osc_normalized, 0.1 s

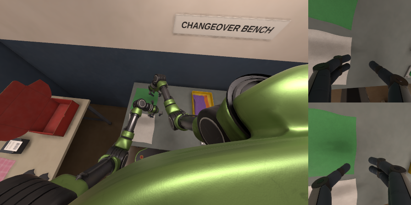R 571 -240 142, -8 -19 -98, -39 -90 21, 43, tips 0 -31 146, 12 29 147, -12 29 146. L 383 -159 143, -8 -20 -98, -39 -89 21, 43, tips 0 31 145, 12 -29 147, -12 -29 147. Base. Head -22 62. Camera 95 -27 981, 43 -17 -88, -37 -93 0

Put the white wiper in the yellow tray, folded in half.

[-0.053, 0.096, -0.030, 0.024, -0.011, -0.007, 0.30, 0.000, 0.000, 0.000, 0.000, 0.000, 0.000, 0.000, 0.000, 0.000, -0.047, 0.095, -0.033, 0.032, -0.007, -0.014, 0.30, 0.000, 0.000, 0.000, 0.000, 0.000, 0.000, 0.000, 0.000, 0.000, 0.000, 0.000, 0.000, 0.000, 0.000]
